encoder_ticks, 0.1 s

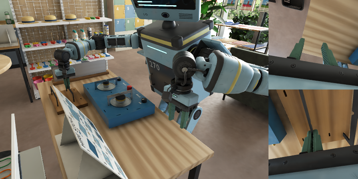R joints 100 49 -87 77 86 -86 -64, 561 -365 77, 0 0 -100, 100 3 0, 3. L joints 142 83 -110 125 101 -100 45, 341 403 216, 0 1 -100, 6 -100 -1, 46. Torso joints 476. Base. Camera 745 779 614, -46 -76 -46, -86 52 0
3182,2603,1053,2923,3025,1071,1322,3,3658,2998,797,3468,3199,907,2562,46,476,0,0,2048

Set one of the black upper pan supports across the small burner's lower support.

3229,2608,1050,2932,3048,1033,1326,0,3660,2999,799,3469,3199,906,2562,46,476,0,0,2048
